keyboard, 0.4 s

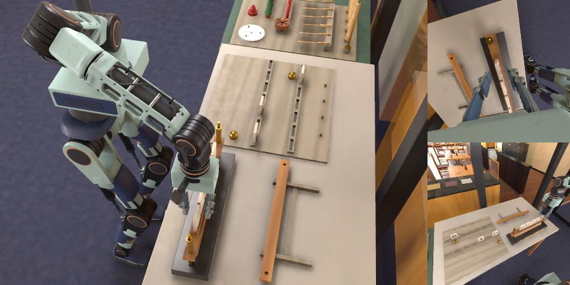R -42 962 574, -1 100 1, -98 -1 20, 44. Base. Camera 1145, 0 77 63, 100 0 0

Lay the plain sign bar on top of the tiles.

> d52 r19 w15 k5 j1 z9
